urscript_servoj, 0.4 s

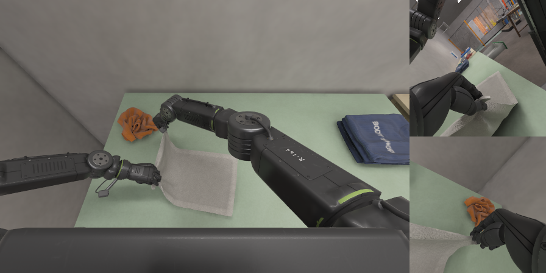R joints 65 -15 -95 36 78 -40 -8, 544 191 976, -4 -8 -100, 50 86 -9, 0, tips 13 42 103, 19 45 106, 2 41 105, -10 38 102, -23 40 91. L joints 60 72 -110 114 134 -26 -99, 305 191 976, 0 -26 -97, 0 97 -26, 2, tips 14 -29 106, 18 -44 106, 4 -43 106, -11 -40 103, -23 -40 92. Torso joints 925. Base. Head 0 57. Camera 124 11 1581, 54 -1 -84, 0 -100 1
servoj([1.1335, -0.2678, -1.6535, 0.6265, 1.3558, -0.6962, -0.1360]) # right
rq_move(255) # right
set_thumb([0.013, 0.042, 0.103]) # right
set_index([0.019, 0.045, 0.106]) # right
set_middle([0.002, 0.041, 0.105]) # right
set_ring([-0.010, 0.038, 0.102]) # right
set_little([-0.023, 0.040, 0.091]) # right
servoj([1.0559, 1.2487, -1.9248, 1.9915, 2.3371, -0.4570, -1.7298]) # left
rq_move(250) # left
set_thumb([0.014, -0.029, 0.106]) # left
set_index([0.018, -0.044, 0.106]) # left
set_middle([0.004, -0.043, 0.106]) # left
set_ring([-0.011, -0.040, 0.103]) # left
set_little([-0.023, -0.040, 0.092]) # left
set_torso([0.925])
set_base([0.000, 0.000, 0.0000])
set_head([0.0002, 0.9990])

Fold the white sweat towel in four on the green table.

servoj([1.1310, -0.2875, -1.6522, 0.5994, 1.3590, -0.6977, -0.1433]) # right
set_thumb([0.018, 0.074, 0.081]) # right
set_index([0.014, 0.019, 0.093]) # right
set_middle([0.005, 0.030, 0.098]) # right
servoj([1.0453, 1.2577, -1.9142, 1.9835, 2.3561, -0.4706, -1.7555]) # left
rq_move(255) # left
set_thumb([0.019, -0.071, 0.080]) # left
set_index([0.015, -0.019, 0.093]) # left
set_middle([0.004, -0.029, 0.098]) # left
set_ring([-0.010, -0.038, 0.102]) # left
set_base([0.000, -0.002, -0.0006])
